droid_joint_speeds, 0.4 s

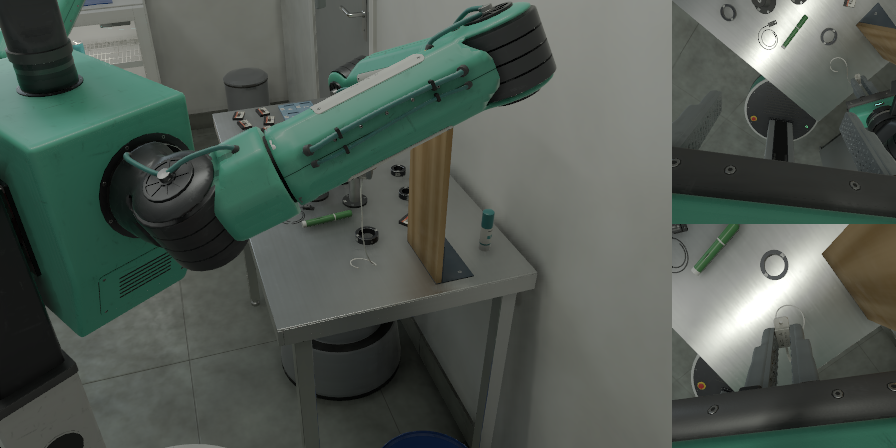R joints 115 32 -121 115 -90 57 51, 551 -101 223, 22 12 -97, 49 -87 1, 12. L joints 128 23 -104 80 -56 98 -124, 594 95 515, 0 0 -100, 0 -100 0, 110. Torso joints 673. Camera -253 -788 821, 60 57 -56, 67 -74 -3

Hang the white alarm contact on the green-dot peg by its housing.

[0.49, 0.11, 0.08, 0.30, -0.26, 0.29, 1.21, 1.00, 0.00, 0.00, 0.00, -0.01, 0.00, 0.00, 0.00, 0.00, -0.002]
